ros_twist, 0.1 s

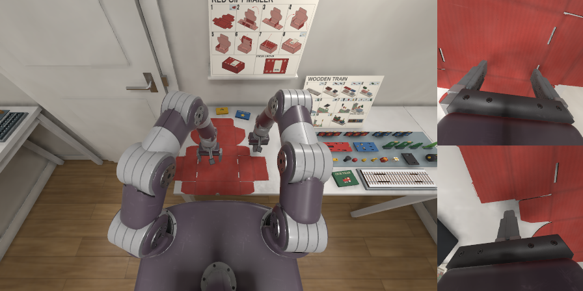R 486 -202 34, -2 0 -100, 0 100 0, 0. L 424 44 38, -1 1 -100, 1 100 1, 94. Base. Head 0 57. Camera 14 -2 810, 54 0 -84, 0 -100 0

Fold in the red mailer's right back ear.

right_twist: {linear: {x: 0.002, y: -0.002, z: -0.005}, angular: {x: 0.00, y: 0.00, z: 0.00}}
right_gripper: {position: 0.000}
left_twist: {linear: {x: -0.001, y: -0.003, z: -0.015}, angular: {x: 0.00, y: 0.00, z: 0.00}}
left_gripper: {position: 0.094}
cmd_vel: {linear: {x: 0.000, y: 0.000}, angular: {z: 0.00}}
head: {pan: 0.00, tilt: 0.00}
